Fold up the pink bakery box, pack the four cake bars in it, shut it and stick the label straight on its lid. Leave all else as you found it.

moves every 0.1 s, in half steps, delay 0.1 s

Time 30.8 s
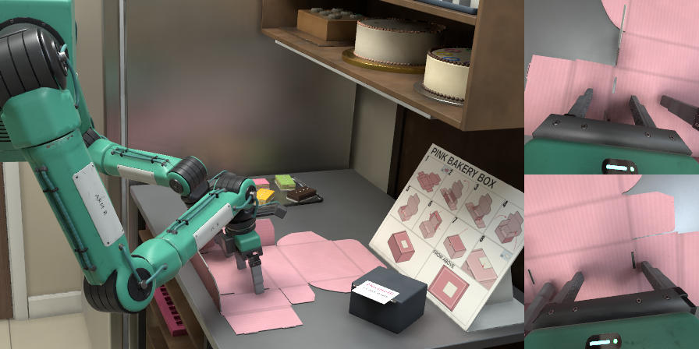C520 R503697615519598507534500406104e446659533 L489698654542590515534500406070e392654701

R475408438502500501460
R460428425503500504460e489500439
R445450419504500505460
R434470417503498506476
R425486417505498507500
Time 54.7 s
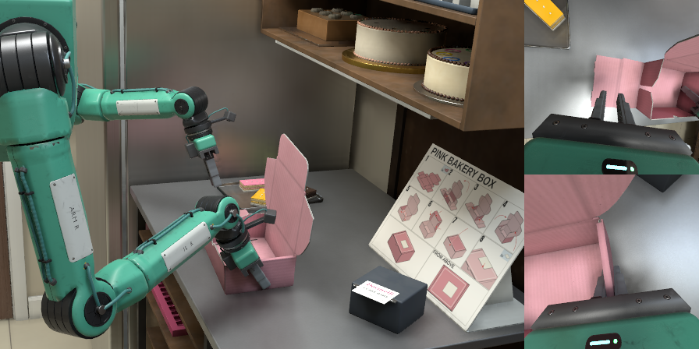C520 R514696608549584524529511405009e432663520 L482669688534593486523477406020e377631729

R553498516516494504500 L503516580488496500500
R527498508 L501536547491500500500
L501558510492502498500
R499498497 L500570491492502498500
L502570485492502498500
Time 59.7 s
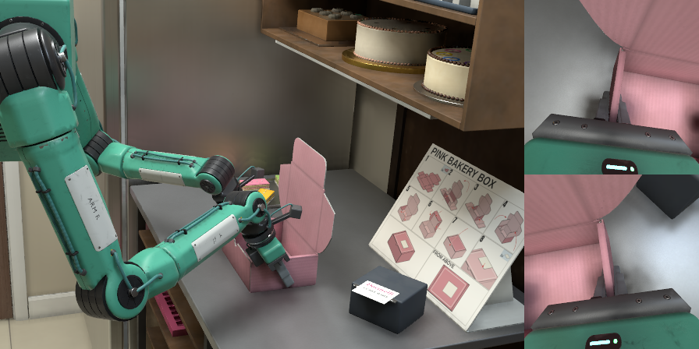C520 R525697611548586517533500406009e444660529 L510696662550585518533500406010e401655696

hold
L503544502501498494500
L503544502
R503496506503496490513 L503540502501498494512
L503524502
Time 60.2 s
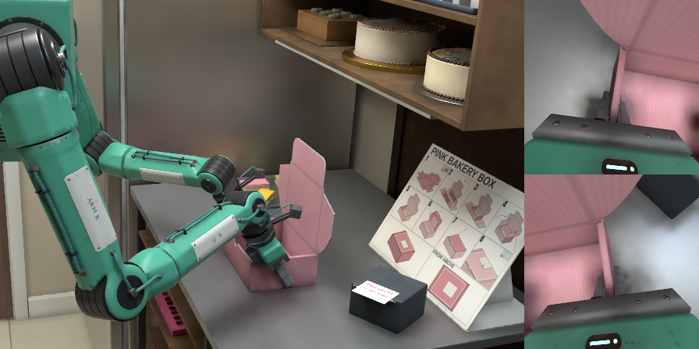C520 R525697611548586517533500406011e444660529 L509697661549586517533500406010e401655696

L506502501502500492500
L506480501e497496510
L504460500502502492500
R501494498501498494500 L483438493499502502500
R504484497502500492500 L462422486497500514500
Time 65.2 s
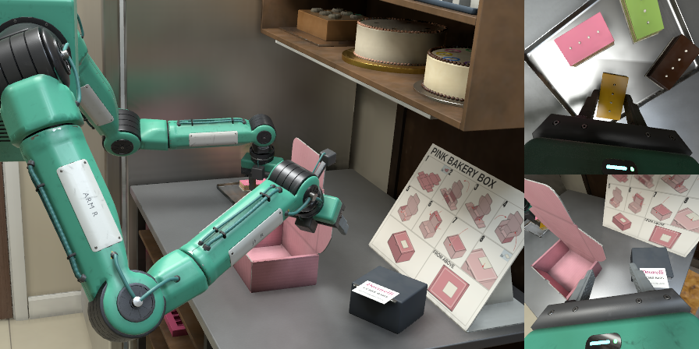C520 R541652589539563567587499450066e454646492 L512697735507598519594500466046e416644707

hold
L498498499501500498497
hold
L498498499500500500500
L498498499500500500497
hold
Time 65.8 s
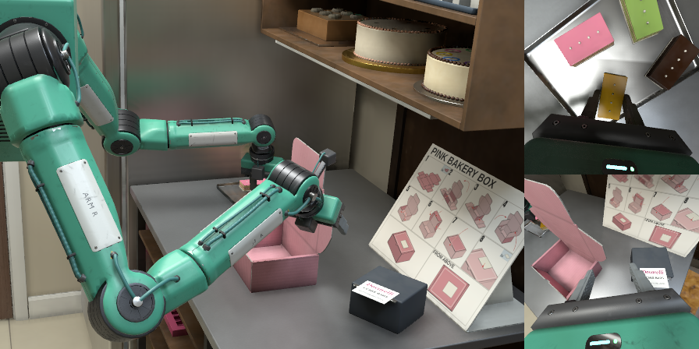C520 R541652589539563567587499450066e454646492 L512696735507598520594500466041e416644707

hold
L496446491
L492396477e500486521
L483386449500506500500
L472408418500516500497
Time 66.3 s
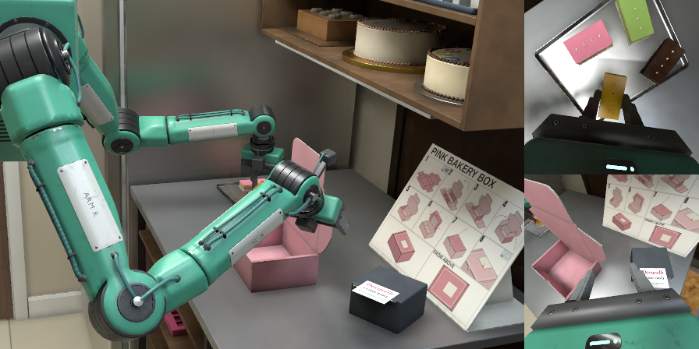C520 R541652589539564567587499450066e454646492 L512686733507598520594500466040e415643709

L466442392500534500509
L464470379499552502500
L467488374499560502497
L473490368499562502509
L483492367500556500500
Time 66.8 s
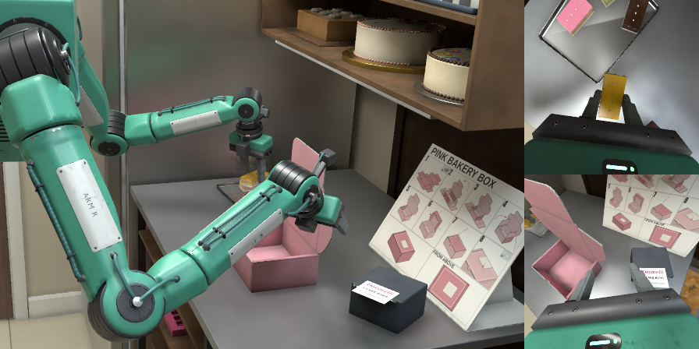C520 R541652589539563567587499450066e455646492 L504672703514598516574500432039e407646708

L493494365500550500500
L503496364499546502500e533510470
L513496365499542502500
L525498370498532499500
L535500373498522499500
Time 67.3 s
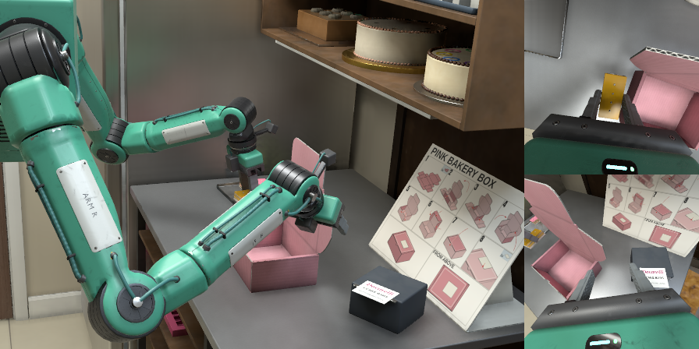C520 R541652589539563567587499450066e455646492 L504671672518598510542501409039e413649701

L545504379498512499500
L555506382
L556506387
L553506392
L547506407
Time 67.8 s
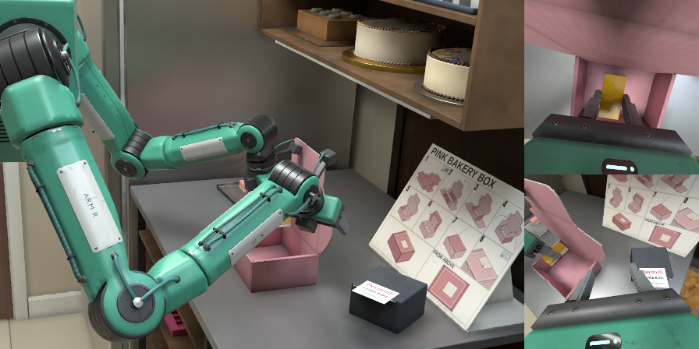C520 R541652589539563567587499450066e455646492 L517673639519598507532500405039e430650681

L537504426
L521500459
L505498487e513492493
hold
hold
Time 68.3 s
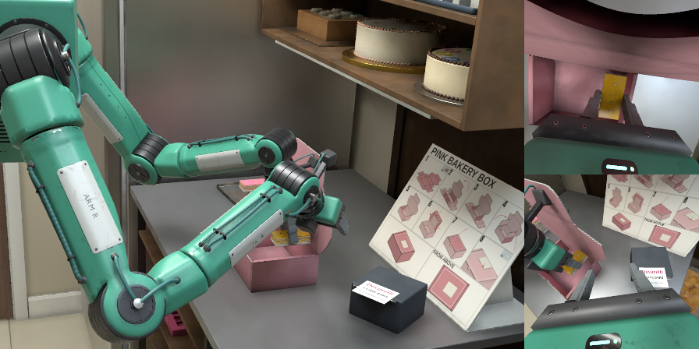C520 R541652588539563567587499450066e455646492 L525675623520598507532500405039e439647668

hold
hold
hold
L496498503
hold
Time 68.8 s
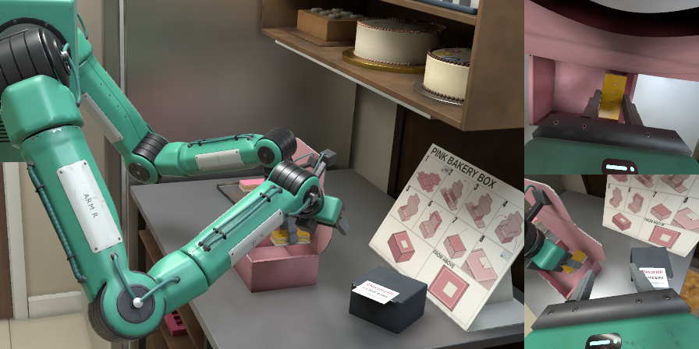C520 R541652589539563567587499450066e454646492 L525675623520598507532500405039e439647669

hold
hold
L503530504
L506564506500498500500
L503578506
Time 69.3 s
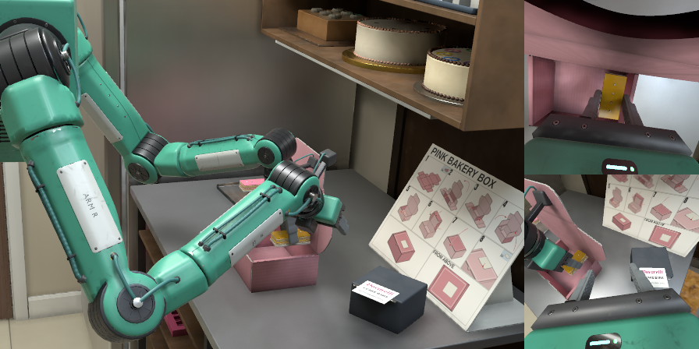C520 R541652589539563567587499450066e454646492 L526677623520598507532500405039e439648669

L501574503
L497562501
L496548500
L497526501
L499506502501500498510
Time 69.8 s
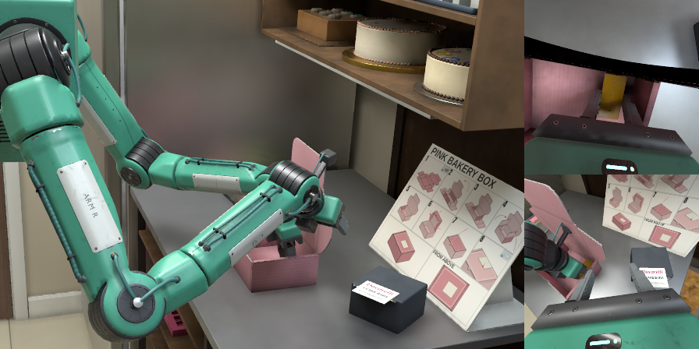C520 R541652589539563567587499450066e455646492 L526695624519598507533500406039e435651667

L499498502500500500509
L496498503500500500500
hold
hold
hold
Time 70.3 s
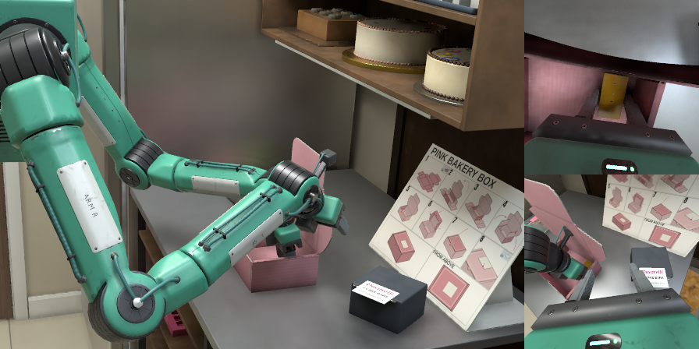C520 R541652589539563567587499450066e455646492 L526697624520598507533500406048e435651667

L497456501
L494412499
L487392495e522484510
L476404502500500500509e517486514
L464436544
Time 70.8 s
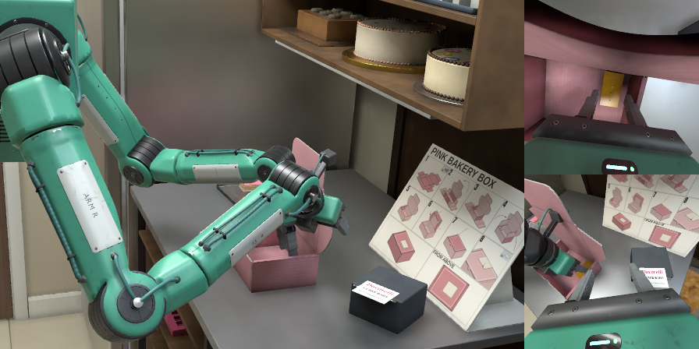C520 R541652589539563567587499450066e455646492 L525682623520598507533500406048e437649668

L452470590
L444490616
L444490616
L447490615
L453492613
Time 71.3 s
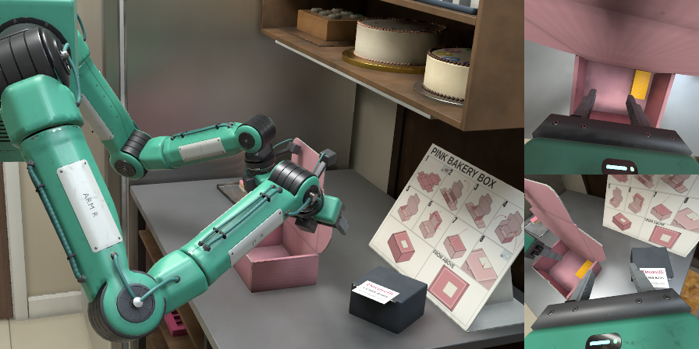C520 R541652589539563567587499450066e454646492 L514673645520598507533500406057e426650685

L460494617501494503500
L465496620501488503500e450482568
L475498623502482501500e455480564
L485502622500480500500
L499502621500478500500
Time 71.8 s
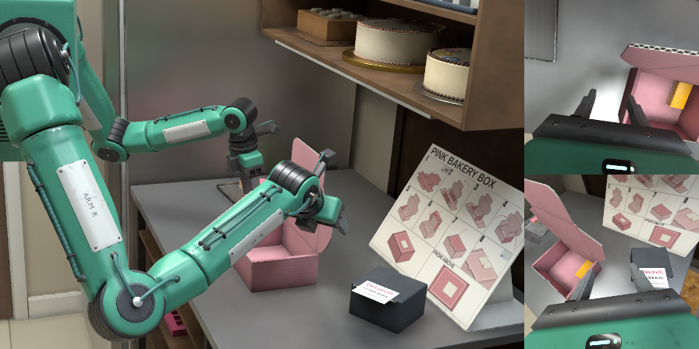C520 R541652589539563567587499450066e454646492 L504671676519598509540500408057e411647704

L515502621502478501500
L535502614502478501500
L554502608501480498500
L569502603501482498500
L574502597501482498500
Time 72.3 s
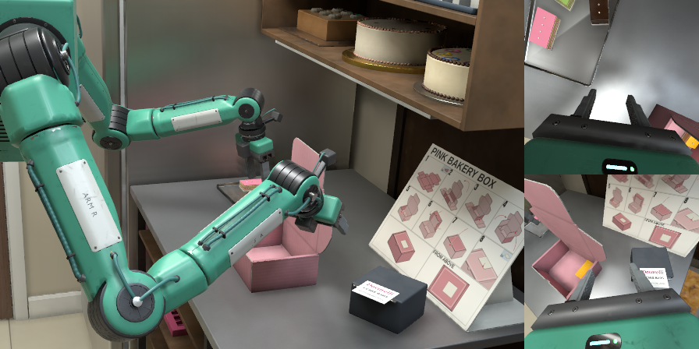C520 R541652589539563567587499450066e455646492 L510672708517598512557500418057e411642713

L578502594503482499500
L580502595503482499500
L578506590501484498500
L574514585501486498500
L561530571
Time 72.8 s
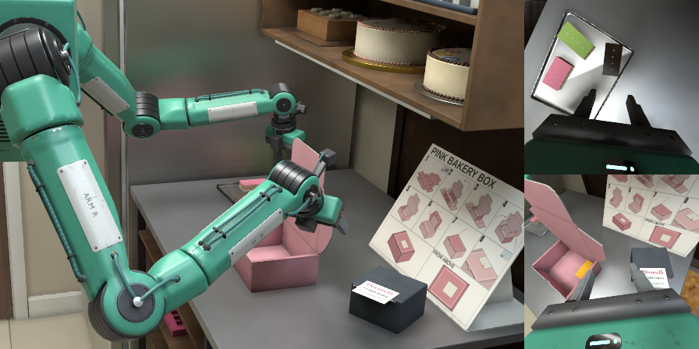C520 R541652589539564567587499450066e455646492 L531674734515598514570500428057e431632712

L548538554
L525526530
hold
hold
hold
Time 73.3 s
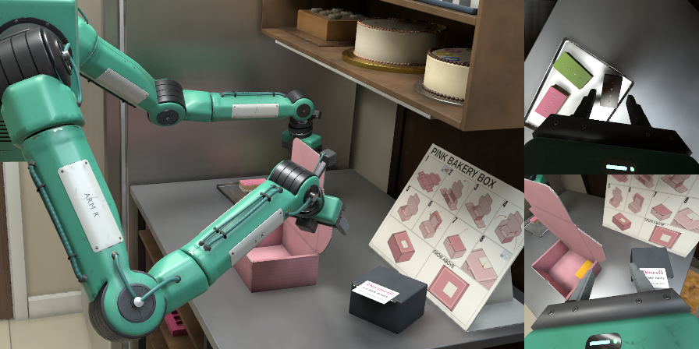C520 R541652589539564567587499450066e454646492 L541681746514598515572500431057e443623709

L499498497
hold
L499510497
L496532495
L495548493
